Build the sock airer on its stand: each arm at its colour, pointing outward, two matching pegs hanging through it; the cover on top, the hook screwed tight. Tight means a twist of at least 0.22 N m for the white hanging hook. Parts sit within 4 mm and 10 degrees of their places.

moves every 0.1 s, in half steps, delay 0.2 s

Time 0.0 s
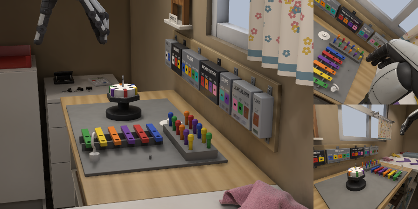C516 R442553593500600500597500523136t521485675i530648677m506649678r482650673l460647646e313476550

hold
B501502500
B504508500
R500500500 B508517501
B512526501
B515533501
B519540501
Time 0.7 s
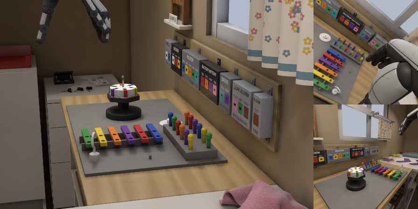C516 R444553598500600501597500523136t521484675i530648677m506649678r482650673l460647646e314476554

B522546501
B524551501
B525555502
B528560502
B529562502
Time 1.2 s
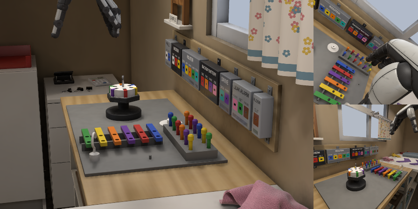C516 R449553625500600500597500523136t521484675i530648677m506649678r482650673l460647646e319476578

B529563502
B529563502
B529561502
R499498498 B529560501
B526557501
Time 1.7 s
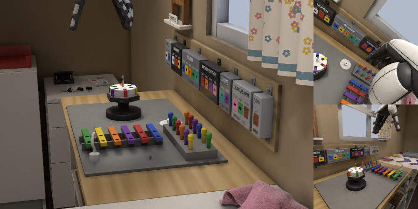C516 R456553662500600500597500524136t521484675i530648677m506649678r482650673l460647646e327476614

B524552502
B522547502
B519541501
B516534501
B513527501
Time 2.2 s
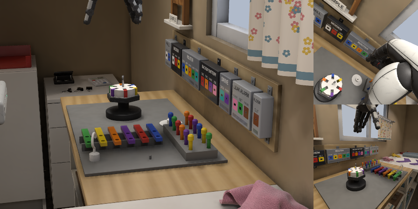C516 R462553695500600500597500525136t521484675i530648677m506649678r482650673l460647646e333476647

B509518501
B504510500
hold
hold
hold
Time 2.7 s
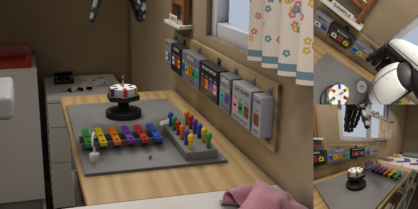C516 R464553707500600500597500525136t521484675i530648677m506649678r482650673l460647646e336476661

hold
hold
R499506498e500508500
R499520498e500522500
R501536498e500536500
R500548500e502542501
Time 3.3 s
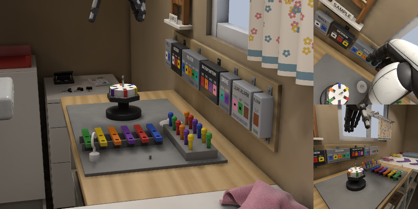C516 R464554706500600500597500525136t521484675i530648677m506649678r482650673l460647646e336477661

R500550500e502542501
R498546499e500542500
R499542498e500542500
R499538498e500542500
R501538498e500542500
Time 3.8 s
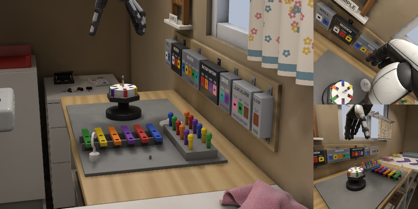C516 R464566706500600500597500525136t521484675i530648677m506649678r482650673l460647646e336487661

R500540500e500544500
R500532500e498544499
R499516498e498530499
R499502498
hold
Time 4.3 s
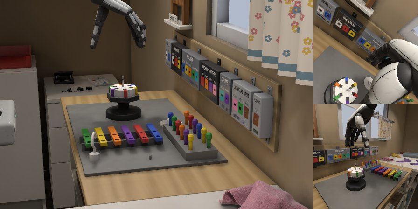C516 R464577706500600500597500525136t521484675i530648677m506649678r482650673l460647646e336499661

hold
hold
hold
hold
Ri501500500m501500500r500485502l500497502
Ri503500500m502500500r501441491l502469509
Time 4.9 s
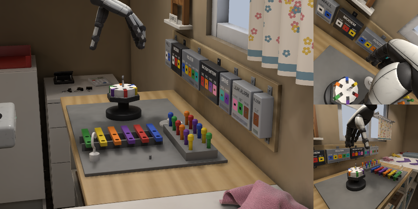C516 R464577706500600500597500525136t521484675i530648677m506649678r482650673l460647646e336500661

Rm503500500r502416458l509424494
Ri503501500r503428424l511413455
Rr501466433l506444432
Rr501493469l502483451
Rr501500496l501500480
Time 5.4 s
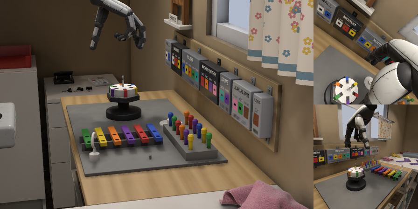C516 R464577706500600500597500525136t521484675i533649677m509649678r485558615l469558624e336500661

Ri500499500r501501496l501501493
R501496498t500506502i500494501m500494500l501501494
R501490496t500511502i500489501m500488500
R502488492t500511501i500492499m500488500l500501499
R506490487t500511500i500496498m500488500
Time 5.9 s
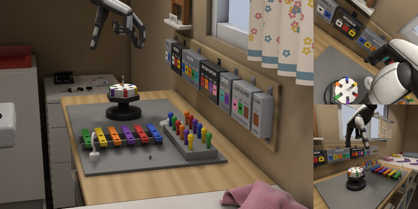C516 R464577706500600500597500525135t521487676i533640680m509646678r486557595l470555585e336500661

R507494483t500509499i500495498m500488500
R510498478t500511500i500490500m500488500
R512502472t500512500i500488500m500488500
R515506469t500512500i500487500m500488500
R516510465t500511500i500488500m500488500
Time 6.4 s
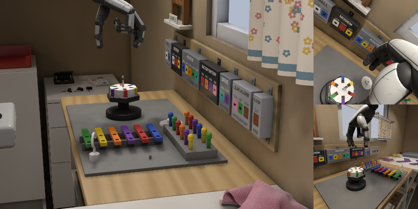C516 R466575702500600500597500525100t522505677i533628678m509626678r486557594l470556585e336500661

R517514463t500510500i500488500m500488500
R517516461t500510500i500488500m500488500
R519516462t500510500i500488500m500488500
R519516462t500509500i500488500m500488500
R517518461t500509500i500488500m500488500
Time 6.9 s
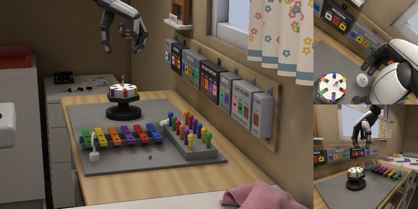C516 R471579692500600500597500525064t522522677i533608678m509607678r486557594l470556585e339500663

R517518461t500510500i500488500m500488500
R517518461t500510500i500493500m500495500
R517520463t500511500i500495500m500495500
R517520463t500500499i500499500m500498500
R517520463t500509498i499493499m500492498r500500498l501500498
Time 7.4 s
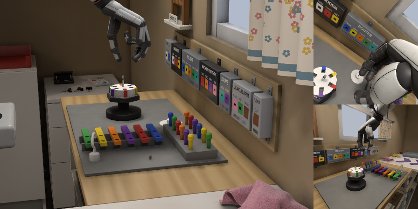C516 R476584682500600501597500525034t522536677i533592678m509591678r486557594l470556585e344499664

R516520465t500502500i500498500m500499500r500499500l501500500
R516522465
R517522463t500501501r500500501l500500501
R516522465t500508498i500496499m500497499r500501498l500500499
R516522465t501518494i499491497m500492496r500500496l500500496
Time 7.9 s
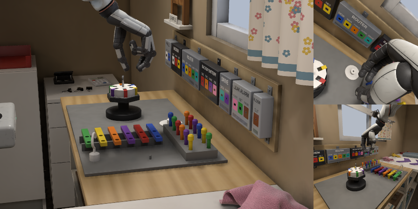C516 R481590673500600500597500525024t522542676i533588678m509588678r486556594l470556584e350499665

R516522465t499500500i500501500m500501500r500500501l500500501
R516522465t499494502r500500502
R517522463
R516524465
R515524467
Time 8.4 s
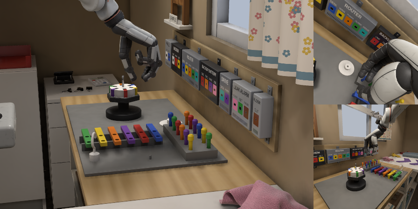C516 R486596663500600500597500525020t521546676i533588678m509588678r486557594l469555585e357500663

R515524467
R516524465
R515524467
R514526466
R514526466
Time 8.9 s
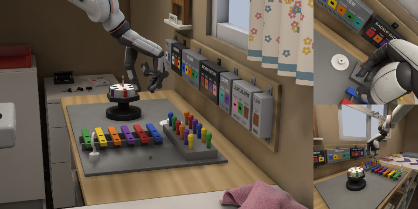C516 R491603654500600500597500525023t521544676i533588678m509589678r486557594l469556585e365501661

R515526469
R515526469
R513528468
R513528468
R512528472
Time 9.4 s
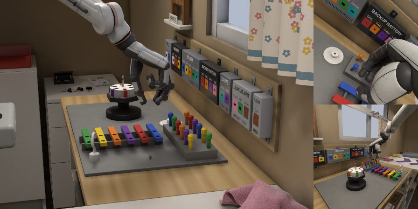C516 R495611645500600500597500525023t521544676i533588678m509589678r486557594l469556585e373503658

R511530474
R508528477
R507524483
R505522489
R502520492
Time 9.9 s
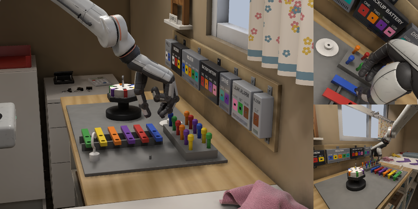C516 R498619638500600500597500525023t521544676i533588678m509589678r486557594l469556585e381506654

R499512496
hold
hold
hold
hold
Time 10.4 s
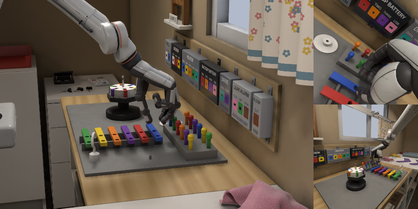C516 R499622637500600500597500525023t521544676i533588678m509589678r486557594l469556585e383507652

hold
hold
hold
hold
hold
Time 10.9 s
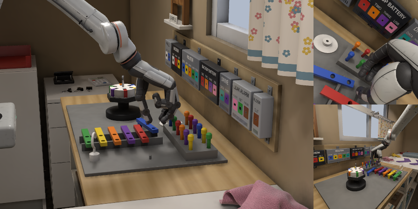C516 R499622637500600500597500525023t521544676i533588678m509589678r486557594l469556585e383507652

R493480510500498500500
R487464523500496500500
R478462548498490499500
R469474572500484500500
R466492586500482500500
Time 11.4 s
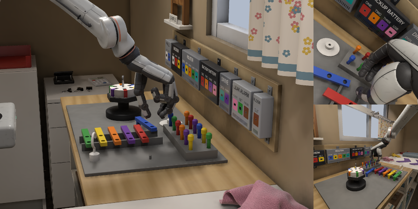C516 R498618640500600500596500527023t521544676i533588678m509589678r486557594l469556585e381506654

R467508582500482500500
R475524561501486502500
R486532536501492502500
R492524514
R497506503
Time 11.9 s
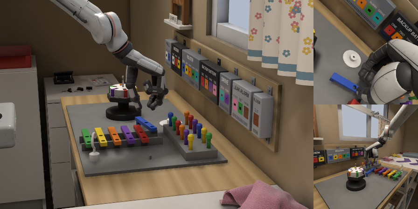C516 R490619659500600499591500541023t521544676i533588678m509589678r486557594l469556585e374503659

hold
hold
R503518503502498499500
R509536507
R507542504
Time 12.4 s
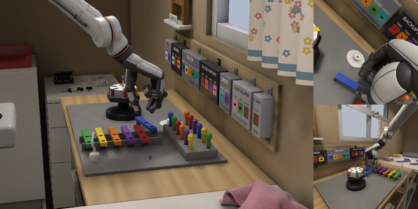C516 R490621660500600499591500541023t521544676i533588678m509589678r486557594l469556585e375504659

R504532501
R500522500
R498516501
R498514501
R498516501t501500500
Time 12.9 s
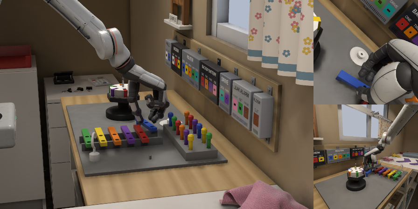C516 R491630661500600500591500542023t521544676i533589678m509589678r486557594l469556585e381506658

R498510499
hold
hold
hold
Rt500502500i500498500m500497500
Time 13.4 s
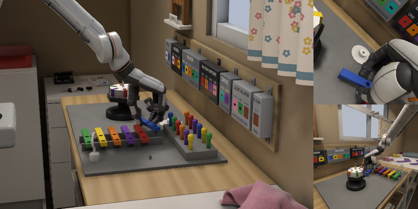C516 R491633661500600500591500542023t522544676i533588678m509589678r486557594l469556585e382506658

Rt500504500i500496500m500495500
Ri500495500
Rt500499500i500495500m501500500
Ri500495500
Rt500506498i500498499m500496498r500500499l501500499
Rt501519495i499494498m499491497r500500496l501500497
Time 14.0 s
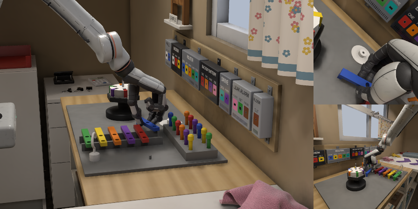C516 R491633661500600500591500542018t522545677i534584678m509586678r486557594l469556585e382506658

Rt503530490i498490495m499486494l501501496
Rt503531489i497487495m499486494r500500496l501501496
Ri497486494m499485493r500500496l501501496
R500494500r500500496
R499472502i498485495r500501496l500501497
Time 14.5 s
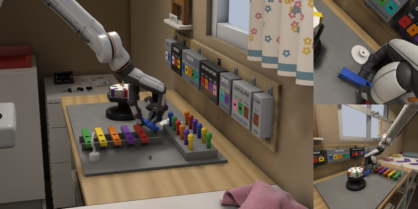C516 R491633661500600500591500542014t522549676i533584678m509584678r486557590l470556581e382506658

R499446504502496501500r500501496l500501497
R496436515500486500500
R495440526500476500500r500501496l500501497
R495446534500468500500
R496450538502462501500r499501497l500501497
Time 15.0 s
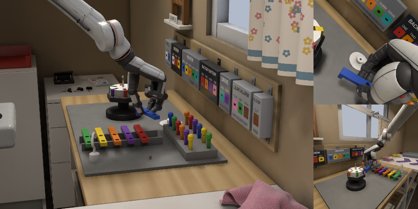C516 R491622664501600500588499548014t522548676i534583678m509584677r486558584l470558576e378505659

R495456540501462502500
R495462540501462502500r499502498
R494466542502462501500
R494468542502462501500
R495470540501462502500
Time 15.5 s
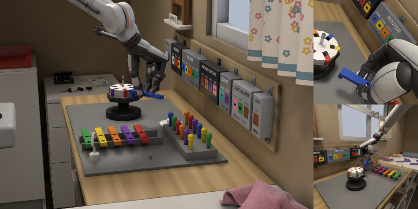C516 R490610674500600500566500575014t522548676i534583678m509584677r486559580l469559573e378504660

R495470540501462502500
R495472540502462501500
R495474540502462501500
R494476542501460502500
R494478542501462502500
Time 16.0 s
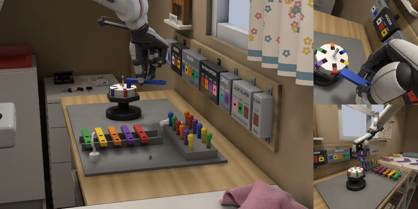C516 R488602685500600500536500593014t522548676i534583678m509584677r486560580l469559573e383506661

R494478542502462501500
R495478540502462501500
R494480542501462502500
R494482542499462502500
R494484542500462500500
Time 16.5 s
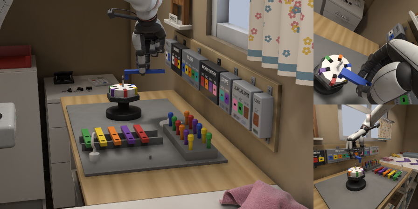C516 R487596697500600501500499600014t522548676i534583678m509584677r486560580l469559573e391510664

R495484540502462501500t502528490r500501499
R495488540501462502500
R495490540499462502500
R494494542499462502500
R493496540499464502500
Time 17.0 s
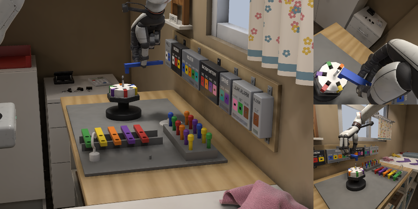C516 R486592708500600500464500593014t522548676i534583678m509584677r486561579l469559572e400516669

R493504540499464502500
R496512538500464500500
R496526530499472502500
R497534520501482502500
R498524508502492501500
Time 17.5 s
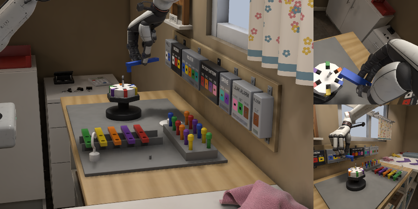C516 R485594719500600500435500576014t522548676i534583678m509584677r486561579l469559572e409524676

hold
R496496499500500500500
hold
hold
hold
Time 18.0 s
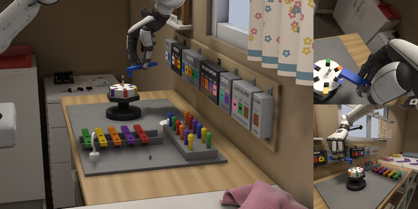C516 R485598721499600500431499572014t522548676i534583678m509584677r486561579l469559572e411527678

hold
R499498498
hold
R499500498
hold
R499498498
hold
R499506498502500501500
R499520498503504503500
R499528498503504503500
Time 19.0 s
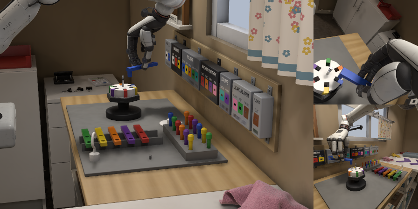C516 R485598721499600500431499572014t522548676i534583678m509584677r486561579l469559572e411527678

R497528497501502502500
R497520497
R499514498
R499510498
R498508499
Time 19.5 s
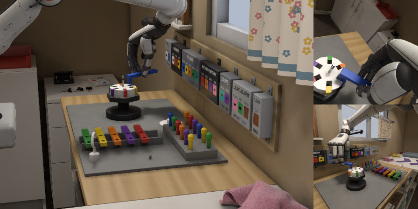C516 R485605720497600502432497573014t522548676i534583678m509584677r486561579l469559572e413528678

R498508499
R498510499
R499512498
R499512498
R499512498
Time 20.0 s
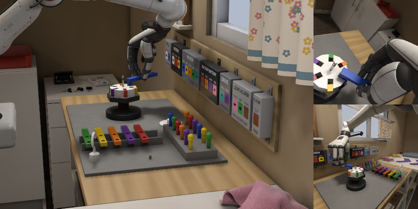C516 R485608720497600502432497573014t522548676i534583678m509584677r486561579l469559572e413529678

R496512499
R496510499
hold
hold
hold
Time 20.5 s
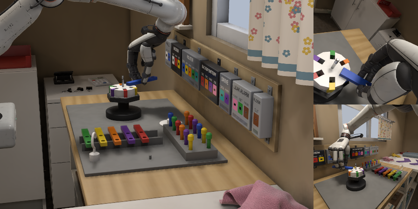C516 R484612720497600502432497573014t522548676i534583678m509584677r486561579l469559572e413529678

R499496498t500514496i499492497m500493497
Rt499500500i500499500m500499500
R499494498t500499500i500501500m500501500
R498492499t500499500i500502500m500502500
R498486499t500499500i500502500m500503500
R499480498i500502500
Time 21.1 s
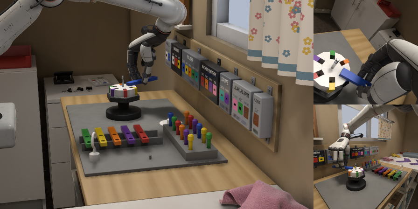C516 R484611720497600502432497573017t521546677i534584678m509585678r486561579l469559572e413529678

R499468496500502500500
R498460491500506500500i500502500r500499502l500499502
R499464481500514500500i500502500m500501500r500499505l500498505
R498476468500520500500r500498505l500498504
R498486456500528500500t500499500r500498509l501498507
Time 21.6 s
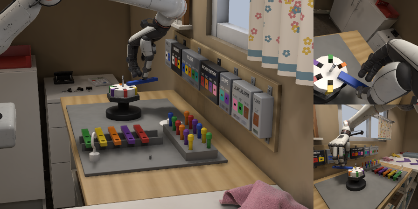C516 R485604719497600502435497576021t521545677i534587678m509588678r486560581l469559573e411526676

R500490448500536500500r500499506l501500505
R499494446498538499500r500500505l501500504
R499496446498538499500r500500503l501500502
R499498446499538498500r500500503l500500502
R499500446499538498500l500500502
